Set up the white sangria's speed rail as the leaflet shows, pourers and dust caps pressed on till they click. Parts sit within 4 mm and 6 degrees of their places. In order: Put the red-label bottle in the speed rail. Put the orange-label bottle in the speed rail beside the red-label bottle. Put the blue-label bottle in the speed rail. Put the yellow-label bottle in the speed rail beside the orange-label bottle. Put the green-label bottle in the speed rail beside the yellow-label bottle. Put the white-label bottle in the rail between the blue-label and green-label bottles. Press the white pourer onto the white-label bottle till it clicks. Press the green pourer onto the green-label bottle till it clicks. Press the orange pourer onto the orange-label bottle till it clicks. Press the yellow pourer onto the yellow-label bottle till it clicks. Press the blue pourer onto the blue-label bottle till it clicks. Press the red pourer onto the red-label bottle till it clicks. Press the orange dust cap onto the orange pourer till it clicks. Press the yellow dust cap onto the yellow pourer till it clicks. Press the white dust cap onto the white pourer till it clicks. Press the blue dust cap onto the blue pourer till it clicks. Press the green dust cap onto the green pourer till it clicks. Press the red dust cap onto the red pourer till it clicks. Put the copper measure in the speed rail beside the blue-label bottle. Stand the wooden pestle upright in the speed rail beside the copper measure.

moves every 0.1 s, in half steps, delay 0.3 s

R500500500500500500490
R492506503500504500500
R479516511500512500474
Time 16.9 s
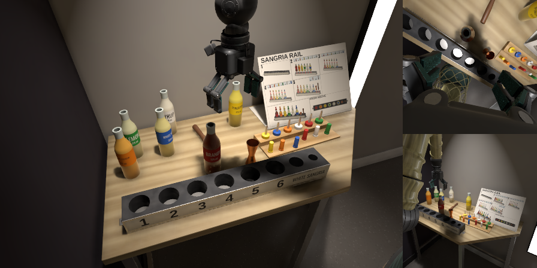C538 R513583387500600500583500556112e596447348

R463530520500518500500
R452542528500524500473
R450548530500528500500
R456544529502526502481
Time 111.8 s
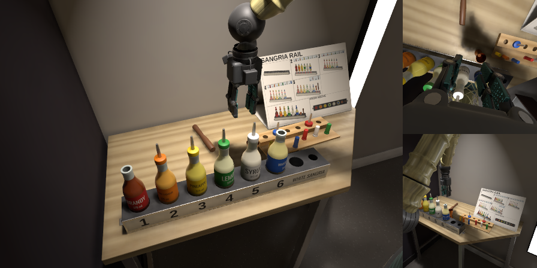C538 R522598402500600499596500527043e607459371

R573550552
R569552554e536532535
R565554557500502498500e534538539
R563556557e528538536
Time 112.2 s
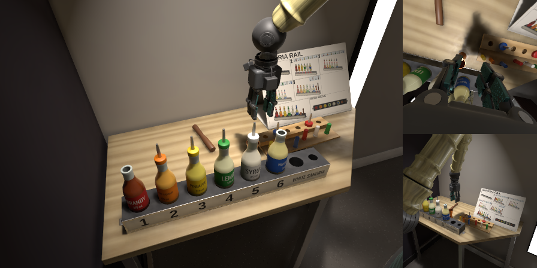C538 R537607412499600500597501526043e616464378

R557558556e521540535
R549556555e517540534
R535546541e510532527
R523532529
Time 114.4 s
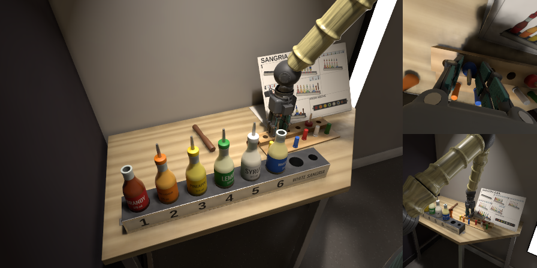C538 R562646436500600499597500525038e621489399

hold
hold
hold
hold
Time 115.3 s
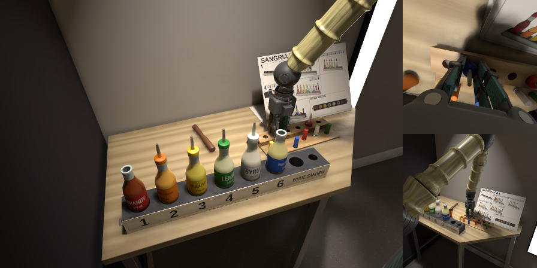C538 R562646436500600500597501525028e621489399

R482410448e519438449
R483414438500498498500e516440447
R482418432e516444447
R479422430e516448445
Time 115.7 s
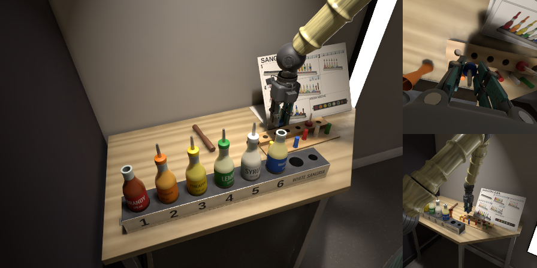C538 R560628430499600500597501525028e626479391

R479426428498498500500e514450445
R478426424e516452445
R478430420498498498500e514456445
R475436417e510460446
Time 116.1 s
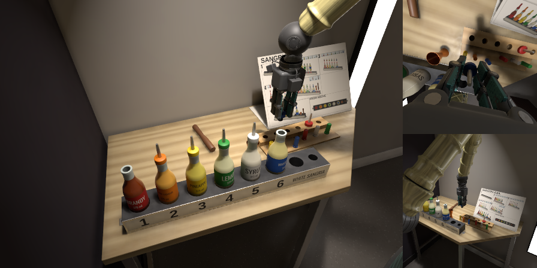C538 R556612417500600501597500526028e630466379

R475452415e500464449
R475470413498498500500e491470457
R479486428e487480470
R487494451e489488483
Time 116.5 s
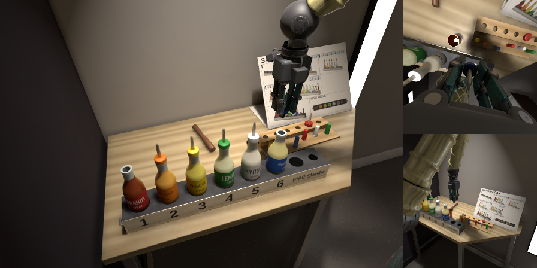C538 R551595398500600500596500527028e632455366

R492500473e493496495
R496504484
R497502492500498500500
hold
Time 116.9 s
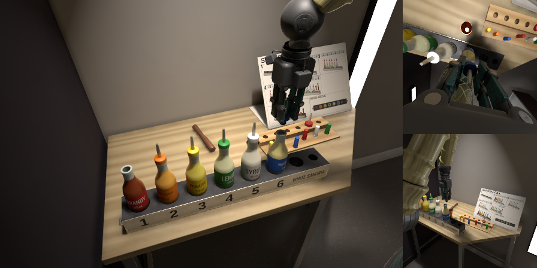C538 R547592384500600500596500528028e629450358

R498500500500500500500
R500500500
hold
hold
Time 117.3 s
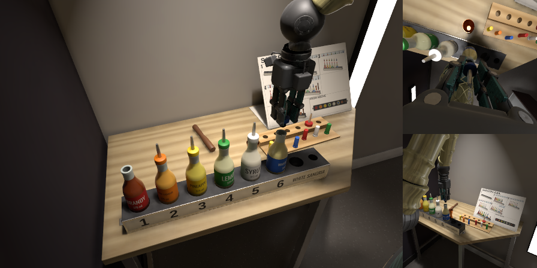C538 R547592383500600500596500529028e628449357

R499514496
R499526496500500502500
R500530498
R502526498
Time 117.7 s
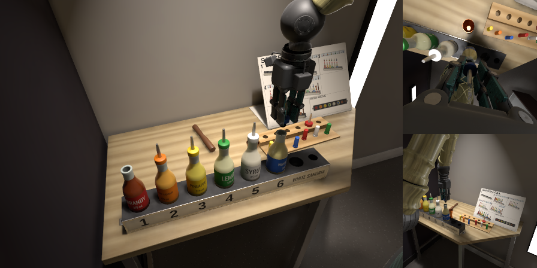C538 R547593383500600500596500529028e629449358

R500526498
R500528498e482508513
R500528498
R500522500
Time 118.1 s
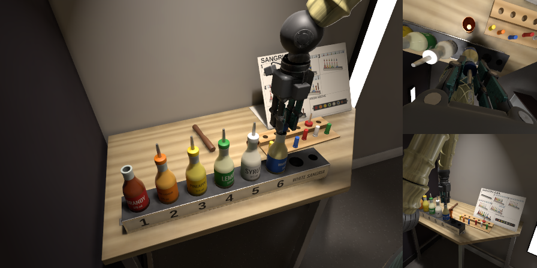C538 R547599382499600500596501529028e624450359

R500520500
hold
R502512500
R502504500
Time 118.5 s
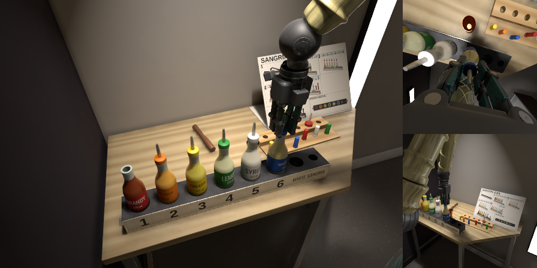C538 R546602382499600500596501529028e621451361

R500500500
R500498500
hold
hold
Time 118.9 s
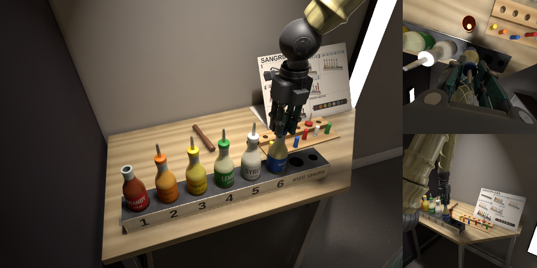C538 R547602382499600500596501529028e621451361

R500498500500500500518
R500496500
R500494500
R500490498
R500470498
R500444500e550490482
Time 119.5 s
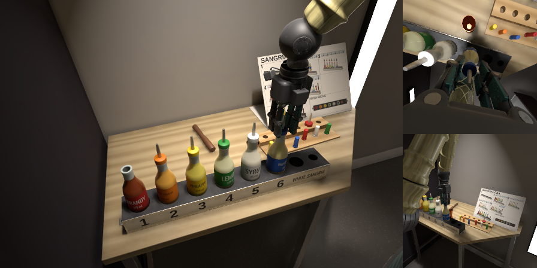C538 R547602382499600500596501529044e622451361

R507420505e571490475
R517408518e581490472
R530424540e580500482
R543452560500502500500e571512499
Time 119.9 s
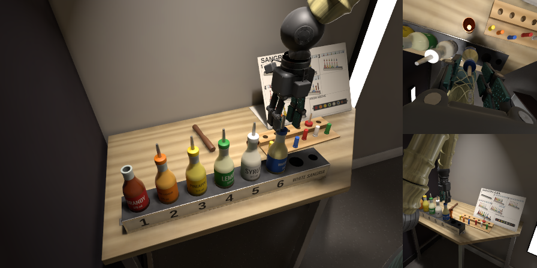C538 R547595382499600500596501529046e628450358

R553498573e552522521
R556536577e530528536
R554558575500502498500e516532542
R553562571e512534543
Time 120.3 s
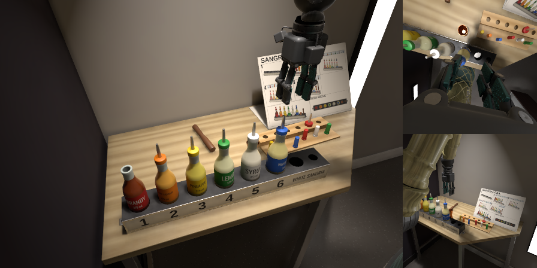C538 R553579390498600500596501528046e645450354

R553562571e512534543
R553562571e511536543
R553564571502502498500e511538545
R553564573
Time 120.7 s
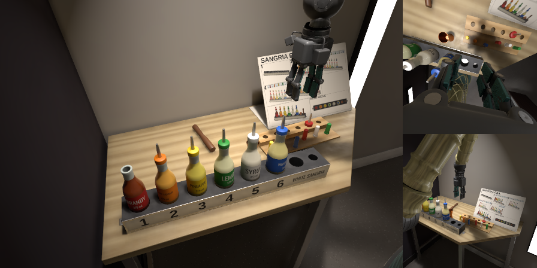C538 R565589407499600499596501527046e651457363

R553564571
R553562569e514546542
R553564571502502500500e516550542
R553566571e512550543
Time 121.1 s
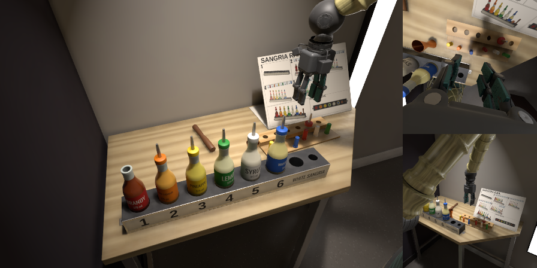C538 R577603423499600499596501527046e655466373

R548570566e506550542
R543568558502502498500e502550540
R531558542
R518544524
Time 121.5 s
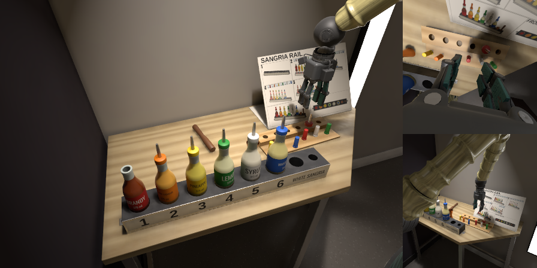C538 R589617438499600499597501526046e659477383

R507528509
R502514502
hold
hold
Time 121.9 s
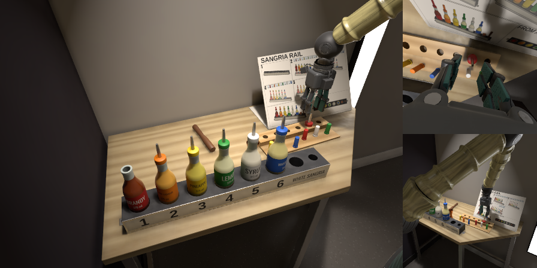C538 R596629448500600499597500525046e659486390

R500500500
hold
hold
hold
R500516500
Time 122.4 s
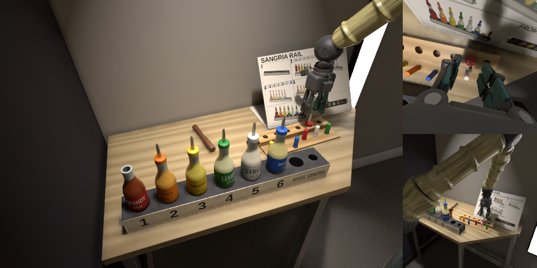C538 R597632448500600500597500525046e658487391

R502534502
R502550502e489528524
R500554502500500500492
R502548498
R500534498
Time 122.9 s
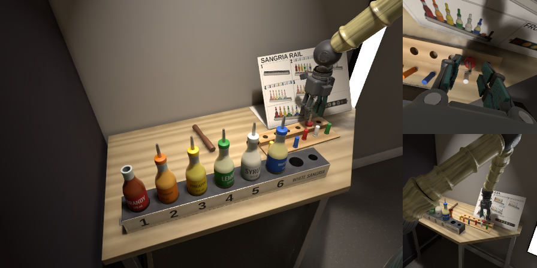C538 R597637449500600500597500525046e657489393

R498514498
hold
R500498500
R500500500500500500462
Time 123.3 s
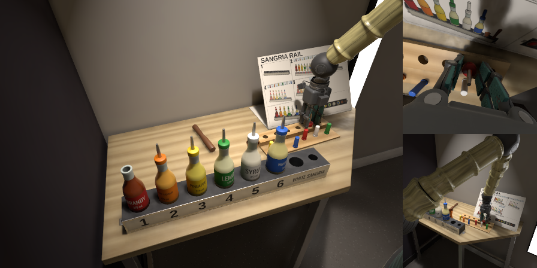C538 R597646449500600499597500525038e654494397

hold
hold
R500498498
hold
hold
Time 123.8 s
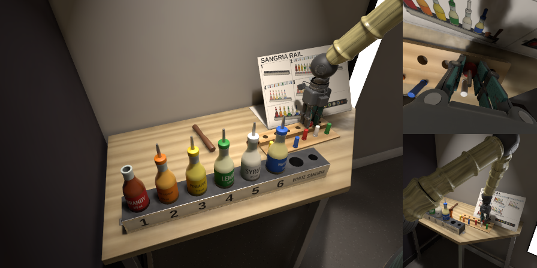C538 R597646449500600499597500525028e653494398

hold
R498470500
R493440497e522468472
R475422480e511458468
R450422465500500500500e489450467
